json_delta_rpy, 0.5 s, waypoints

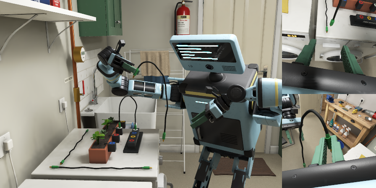R 543 -192 1304, 22 94 -26, 91 -10 40, 11. L 435 31 1085, 30 -72 -62, -92 -39 1, 55. Base. Camera 1411 480 1447, -78 -58 -22, -59 81 -2

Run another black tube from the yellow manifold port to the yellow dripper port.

{"right": {"position": {"x": -0.1, "y": 0.0, "z": 0.1}, "rotation": {"roll": 0.1, "pitch": 0.0, "yaw": 0.0}, "grip": 0.00}, "left": {"position": {"x": -0.1, "y": -0.1, "z": 0.0}}, "base": {"forward": -0.1, "left": -0.1, "turn_left": 0.0}}
